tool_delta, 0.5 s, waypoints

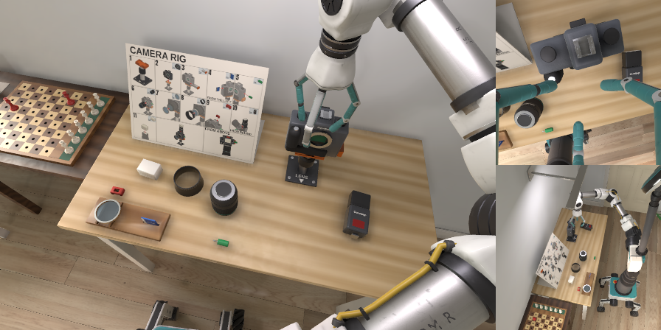R 159 480 395, 4 100 -1, 55 -3 -84, 69, tips 0 -40 199, 35 21 199, -36 21 199. Base. Camera 767, 2 85 53, 100 -2 0

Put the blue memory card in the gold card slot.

R348450542486509466460t500517500i480488500m520488500 B500501500
